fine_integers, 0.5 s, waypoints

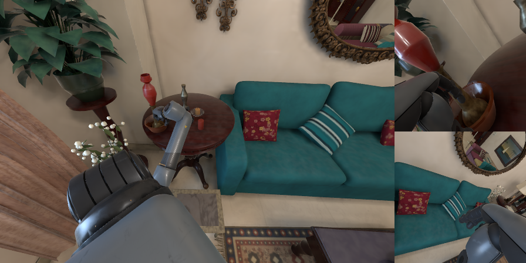R 579 13 1320, 0 0 -100, 100 0 0, 96, tips 17 -13 122, 29 106 124, 6 107 125, -18 107 121. L 359 647 869, -1 31 -95, 6 -95 -31, 28, tips 17 -16 123, 26 -76 125, 6 -44 75, -13 -40 66. Camera 106 62 1345, 49 54 -68, 74 -67 0
57907,1290,132041,-22193,-22224,11,9600,1682,-1268,12194,2905,10595,12350,560,10699,12462,-1797,10678,12109,35908,64724,86864,-28202,-889,-6,2789,1692,-1572,12307,2618,-7607,12514,560,-4415,7464,-1310,-4017,6650

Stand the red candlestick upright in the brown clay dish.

57859,1272,131969,-22190,-22227,8,9600,1682,-1267,12195,2905,10593,12350,560,10697,12462,-1797,10676,12109,35770,64304,83464,-28199,-892,-7,1780,1697,-2265,12377,2588,-6695,12515,560,-4403,7409,-1336,-4038,6572
